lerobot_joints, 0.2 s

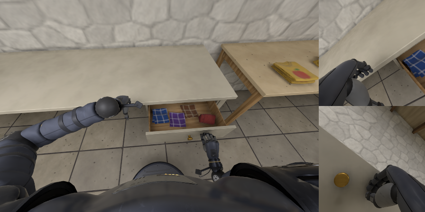R joints 3 56 -88 94 -92 -91 142, 326 -298 688, 87 0 -50, 50 0 87, 1, tips 15 38 124, 21 54 124, 4 54 124, -12 57 122, -28 59 109. L joints 47 45 -65 132 25 -93 72, 450 137 863, 3 0 -100, -100 0 -3, 79, tips 15 0 124, 21 -94 125, 4 -94 126, -13 -95 122, -27 -94 107. Torso joints 652. Base. Head -5 55. Camera 119 -6 1353, 57 -5 -82, -9 -100 0
{"right_j1.pos": 3.3, "right_j2.pos": 55.9, "right_j3.pos": -88.2, "right_j4.pos": 93.5, "right_j5.pos": -92.2, "right_j6.pos": -91.1, "right_j7.pos": 142.0, "right_grip.pos": 1, "right_thumb_x.pos": 15.3, "right_thumb_y.pos": 37.9, "right_thumb_z.pos": 124.4, "right_index_x.pos": 21.0, "right_index_y.pos": 54.1, "right_index_z.pos": 124.5, "right_middle_x.pos": 4.1, "right_middle_y.pos": 54.3, "right_middle_z.pos": 124.4, "right_ring_x.pos": -12.2, "right_ring_y.pos": 56.7, "right_ring_z.pos": 121.7, "right_little_x.pos": -27.7, "right_little_y.pos": 59.2, "right_little_z.pos": 109.3, "left_j1.pos": 47.5, "left_j2.pos": 44.8, "left_j3.pos": -65.4, "left_j4.pos": 131.9, "left_j5.pos": 25.3, "left_j6.pos": -92.7, "left_j7.pos": 72.3, "left_grip.pos": 83, "left_thumb_x.pos": 14.6, "left_thumb_y.pos": 0.3, "left_thumb_z.pos": 124.4, "left_index_x.pos": 21.1, "left_index_y.pos": -93.9, "left_index_z.pos": 125.4, "left_middle_x.pos": 3.6, "left_middle_y.pos": -94.0, "left_middle_z.pos": 125.5, "left_ring_x.pos": -12.9, "left_ring_y.pos": -94.6, "left_ring_z.pos": 121.8, "left_little_x.pos": -27.4, "left_little_y.pos": -94.2, "left_little_z.pos": 107.3, "t1.pos": 652.3, "forward.pos": 0.0, "left.pos": 0.0, "turn_left.pos": 0.0, "pan.pos": -5.0, "tilt.pos": 55.0}

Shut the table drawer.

{"right_j1.pos": 6.4, "right_j2.pos": 55.3, "right_j3.pos": -86.5, "right_j4.pos": 92.6, "right_j5.pos": -90.2, "right_j6.pos": -86.9, "right_j7.pos": 142.5, "right_grip.pos": 12, "right_thumb_x.pos": 15.4, "right_thumb_y.pos": 37.7, "right_thumb_z.pos": 124.4, "right_index_x.pos": 22.0, "right_index_y.pos": 65.1, "right_index_z.pos": 127.5, "right_middle_x.pos": 4.0, "right_middle_y.pos": 63.5, "right_middle_z.pos": 128.0, "right_ring_x.pos": -12.3, "right_ring_y.pos": 57.3, "right_ring_z.pos": 121.8, "right_little_x.pos": -27.7, "right_little_y.pos": 59.1, "right_little_z.pos": 109.3, "left_j1.pos": 47.5, "left_j2.pos": 44.8, "left_j3.pos": -65.3, "left_j4.pos": 131.5, "left_j5.pos": 25.5, "left_j6.pos": -92.4, "left_j7.pos": 72.2, "left_grip.pos": 82, "left_thumb_x.pos": 14.7, "left_thumb_y.pos": 0.2, "left_thumb_z.pos": 124.4, "left_index_x.pos": 21.1, "left_index_y.pos": -94.0, "left_index_z.pos": 125.4, "left_middle_x.pos": 3.7, "left_middle_y.pos": -94.2, "left_middle_z.pos": 125.5, "left_ring_x.pos": -12.8, "left_ring_y.pos": -94.8, "left_ring_z.pos": 121.8, "left_little_x.pos": -27.5, "left_little_y.pos": -95.0, "left_little_z.pos": 107.2, "t1.pos": 652.3, "forward.pos": -0.1, "left.pos": 0.0, "turn_left.pos": 0.0, "pan.pos": -5.0, "tilt.pos": 55.0}
